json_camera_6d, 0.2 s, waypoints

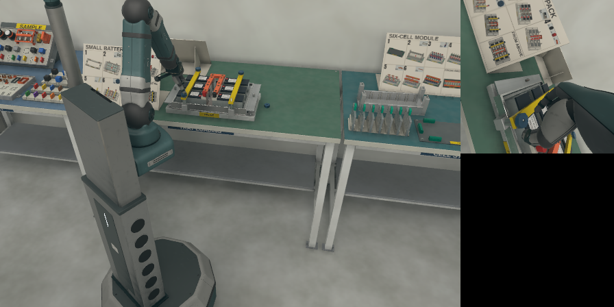R -221 -306 1896, 32 71 63, -16 -62 77, 24, tips 15 20 124, 15 74 125, 7 43 74. Base. Camera 1947, -1 -78 -63
{"arm": {"position": [-0.221, -0.306, 1.896], "rotation": [-0.935, 0.346, 0.079, -0.163, -0.617, 0.770], "gripper": 0.024, "thumb": [0.015, 0.020, 0.124], "index": [0.015, 0.074, 0.125], "middle": [0.007, 0.043, 0.074]}, "base": [0.000, 0.000, 0.000]}

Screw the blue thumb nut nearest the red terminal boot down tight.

{"arm": {"position": [-0.220, -0.299, 1.902], "rotation": [-0.987, 0.065, 0.147, 0.074, -0.629, 0.774], "gripper": 0.024, "thumb": [0.016, 0.019, 0.125], "index": [0.016, 0.074, 0.125], "middle": [0.007, 0.043, 0.074]}, "base": [0.000, 0.000, 0.000]}
